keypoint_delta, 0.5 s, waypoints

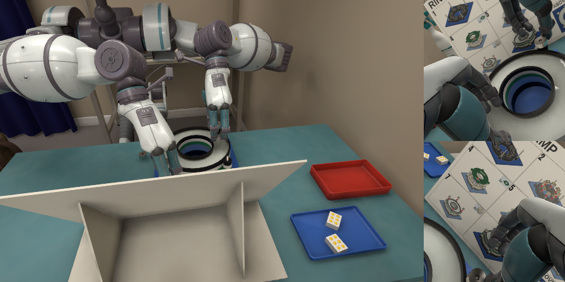R -118 384 411, 0 100 0, 47 0 -88, 42, tips 17 24 153, 34 87 154, 9 87 154. L 4 385 588, -1 100 0, -22 0 97, 43, tips 26 -24 154, 34 -87 155, 9 -87 154. Base. Camera 482, -1 59 81, 100 2 0

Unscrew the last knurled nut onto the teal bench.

R525500516505500489496499507t509509499i500500500m500500500 L527500507504501490500500510t491490499i500501500m500500500 B500500501
